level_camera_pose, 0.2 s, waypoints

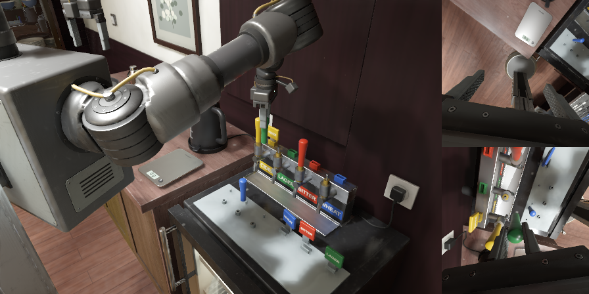R 121 465 891, 0 100 0, -39 0 -92, 25. L -386 206 931, 0 100 0, 87 0 -50, 110. Base. Camera 766, -2 53 85, 100 4 0
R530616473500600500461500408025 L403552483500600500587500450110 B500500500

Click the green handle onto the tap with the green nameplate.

R540616472500600500461500408016 L404552483
